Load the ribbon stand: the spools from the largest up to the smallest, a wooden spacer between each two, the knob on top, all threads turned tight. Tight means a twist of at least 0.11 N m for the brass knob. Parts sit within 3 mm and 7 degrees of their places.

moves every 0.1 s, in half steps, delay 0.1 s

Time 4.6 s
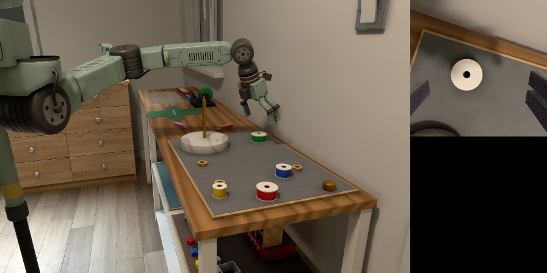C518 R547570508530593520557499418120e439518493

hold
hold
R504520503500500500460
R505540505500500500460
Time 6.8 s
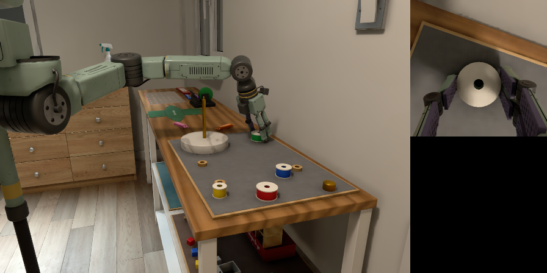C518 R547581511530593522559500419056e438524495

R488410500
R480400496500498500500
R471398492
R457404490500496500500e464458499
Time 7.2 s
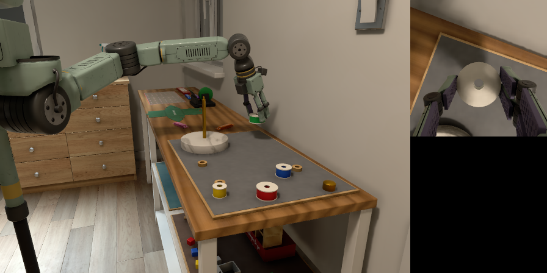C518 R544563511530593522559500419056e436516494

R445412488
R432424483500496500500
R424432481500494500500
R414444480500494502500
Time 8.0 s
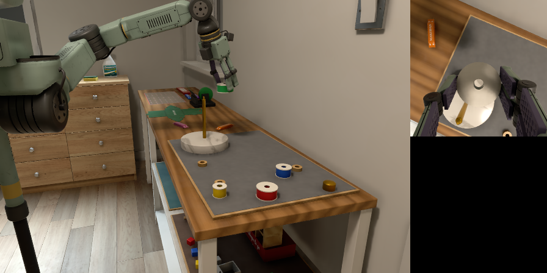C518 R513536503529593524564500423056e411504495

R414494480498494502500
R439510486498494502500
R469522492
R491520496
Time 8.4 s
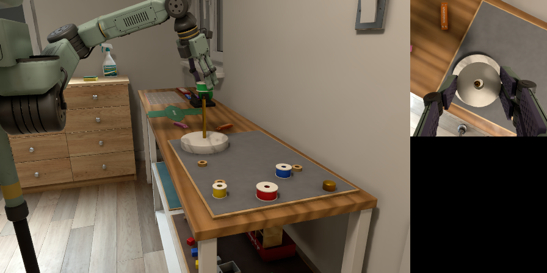C518 R498535499528593525567500426056e396504494

hold
hold
R500500500
R500502500
R500512502
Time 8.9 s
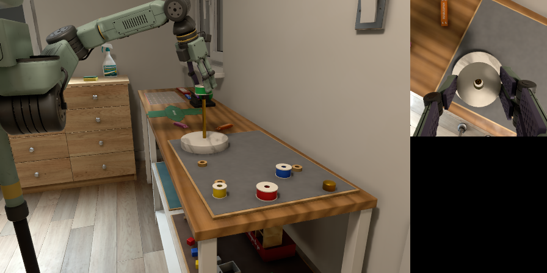C518 R498537499527593525567500426056e395505495

R500524502
R500532502
R500536500
R500550500
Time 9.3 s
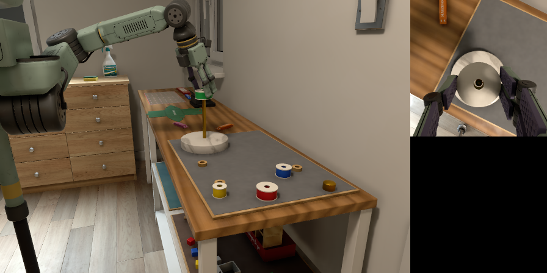C518 R498542499527593525567500426056e394507495

R502564500
R500576500
R500578500
R500576500
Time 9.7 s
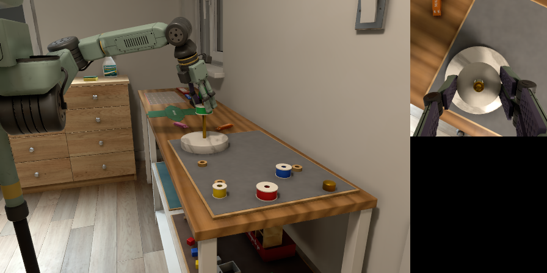C518 R498556499527593525567500426056e393512497

R500576500
R500572500
R498564500
R500544500
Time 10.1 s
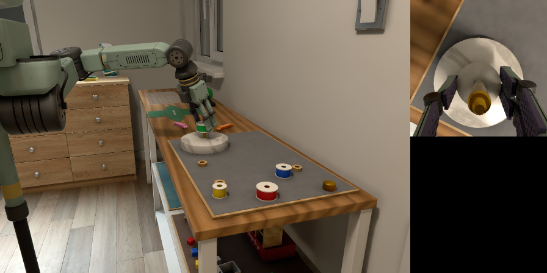C518 R498571499527593525568500426056e392519498

R500524500500500500514
R500510500
hold
hold
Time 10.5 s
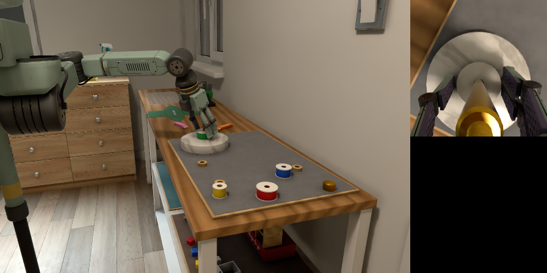C518 R498576499527593525567500426068e392522499

hold
hold
R500480500
R500456500500500500474
R500426500
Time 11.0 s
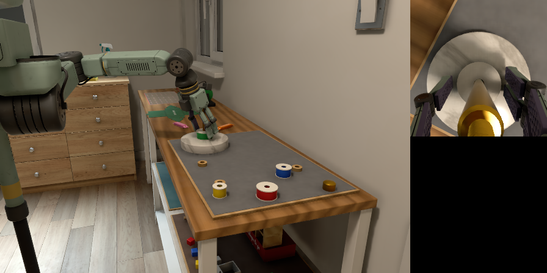C518 R498575499527593525568500426070e392522498

R500408500
R500394500
R500394500
R500398500
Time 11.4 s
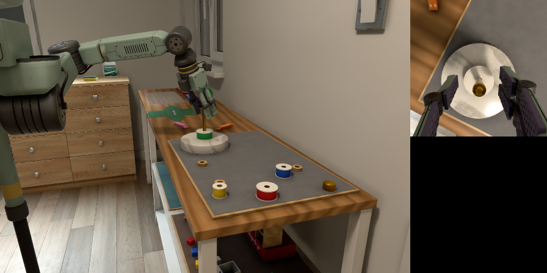C518 R498557499527593525568500426052e392514497

R500412498500502500500
R500436488500504500500e509478494
R499468473500510500500
R500502449500518502500
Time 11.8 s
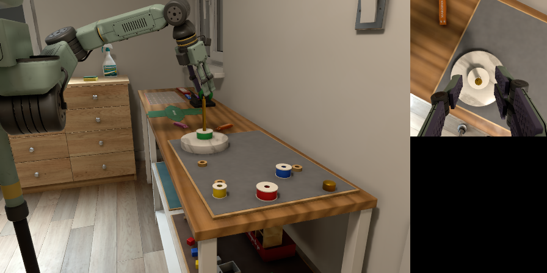C518 R498539498528593524567500425044e394506495

R499526429500526502500
R498544412500530502500
R496554412500532500500
R497562410498532500500
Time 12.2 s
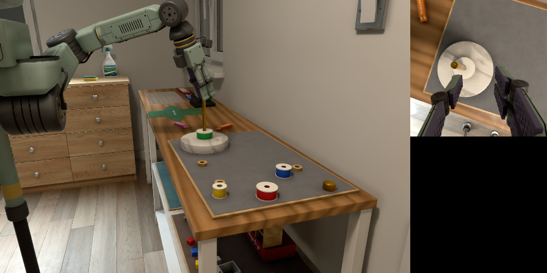C518 R497542485531593520554501416044e394508495

R496566412498532502500
R497572418498528502500
R496580426498526502500
R497586440498522502500
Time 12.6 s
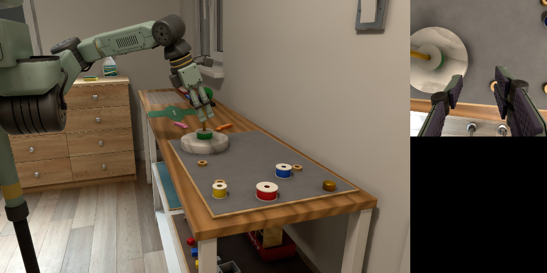C518 R497556467534593513534501406044e395514497

R498586455500516500500
R499570473500508500500
R498550487498504500500
R500524498
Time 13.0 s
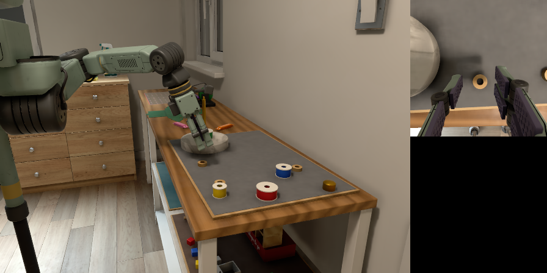C518 R496572458534594509523501403044e398522499

hold
hold
hold
hold
R500516500
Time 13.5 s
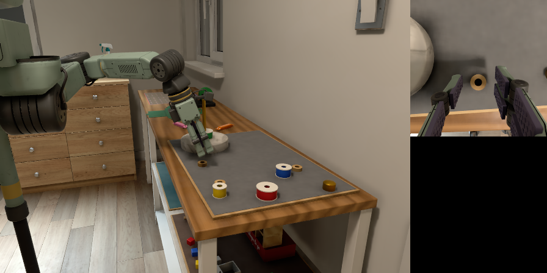C518 R496576457535594507522500403044e398523500

R500532500
R500540500
R500536502502500500500
R500528502
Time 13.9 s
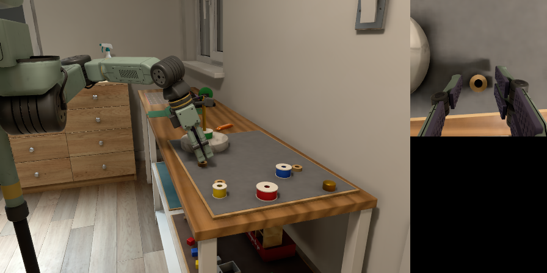C518 R496581457535594507522500402044e398526500

R500518500
hold
hold
hold
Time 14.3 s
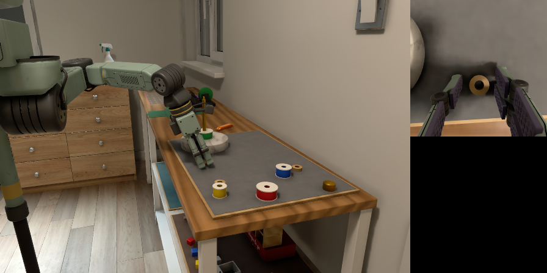C518 R496585458534594508522500403044e398527500

R500500500500500500481
hold
hold
hold
hold
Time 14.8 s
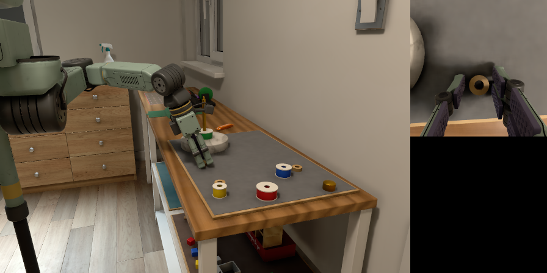C518 R496585457534594508522500403033e398527500

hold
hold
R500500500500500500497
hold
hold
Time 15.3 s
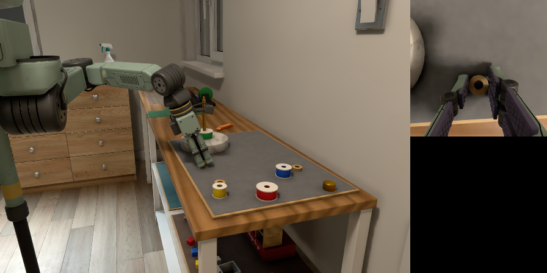C518 R496585457534594508522500403027e398527500

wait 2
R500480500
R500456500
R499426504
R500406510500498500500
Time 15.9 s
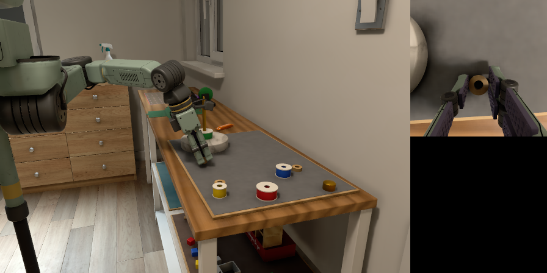C518 R496581457534594508522500402027e398525500

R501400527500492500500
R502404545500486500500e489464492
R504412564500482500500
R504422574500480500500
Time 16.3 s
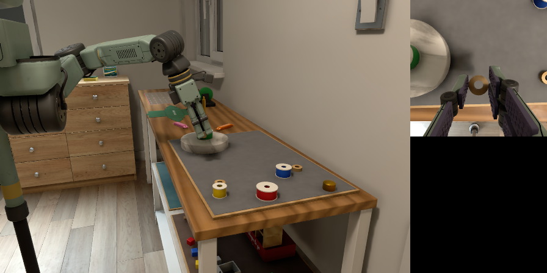C518 R496561463534593510527500404027e396517498

R505428580500476500500
R504432586500476500500
R503438590500474500500
R503444590502474500500
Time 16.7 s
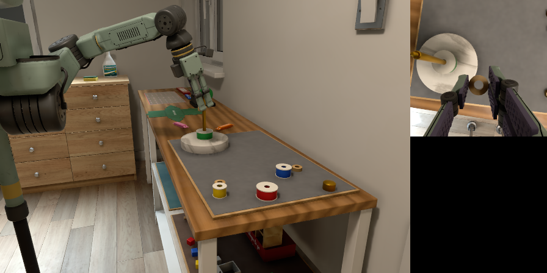C518 R497546479532594514542500409027e394511496

R504456584502476500500
R504472576502478500500
R504498554500486500500
R501516527502492498500
